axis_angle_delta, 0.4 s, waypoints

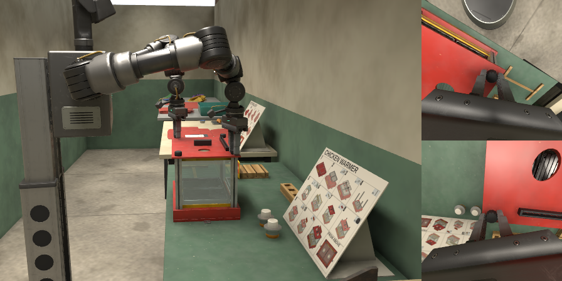R 555 -151 259, 0 0 -100, -21 98 0, 25. L 397 192 258, 0 0 -100, -16 99 0, 24. Base. Camera 172 -1459 566, 22 96 -20, 98 -22 0

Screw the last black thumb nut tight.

right position: -0.1 0.0 0.0; rotation: 0.00 0.03 -1.00 3.6; gripper: 4.0
left position: 0.0 0.0 0.0; rotation: 0.02 0.01 -1.00 3.5; gripper: 3.9
base: 0.0 0.0 -0.1
